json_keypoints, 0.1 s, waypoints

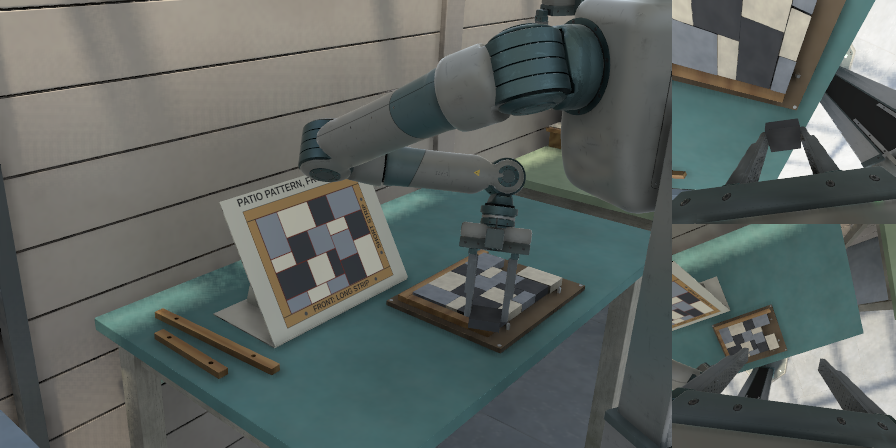R 498 -158 1358, 0 0 -100, 0 -100 0, 128. L 229 161 966, -32 25 -91, -61 -79 0, 57. Base. Camera -786 847 1628, 87 -32 -38, -35 -94 1
{"right": {"points": [498.6, -157.5, 1478.3, 498.3, -83.6, 1358.2, 498.3, -231.6, 1358.4]}, "left": {"points": [267.8, 131.4, 1075.6, 205.7, 130.6, 965.9, 252.5, 191.4, 965.8]}, "base": [0.0, 0.0, 0.000]}

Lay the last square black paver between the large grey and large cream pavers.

{"right": {"points": [498.3, -157.5, 1478.4, 498.1, -83.6, 1358.3, 498.1, -231.6, 1358.5]}, "left": {"points": [320.3, 97.5, 1076.8, 261.7, 88.8, 967.3, 291.0, 148.7, 967.2]}, "base": [-0.4, 0.5, 0.000]}
